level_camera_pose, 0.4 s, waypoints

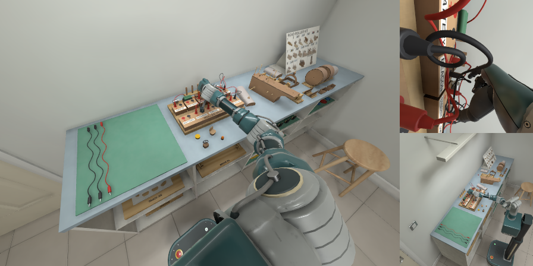R 59 501 750, 50 52 70, -79 -6 61, 53, tips 15 4 123, 14 99 123, 6 43 74, -10 40 66, -22 39 58. Base. Head -36 52. Camera 1396, 0 79 62, 100 0 0
R515625438550552570421494561053t500500500i500500500m500500500r500500500l500500500 B500500500 E500500

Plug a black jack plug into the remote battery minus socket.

R505611424544562565417501555048i501491501l500500501
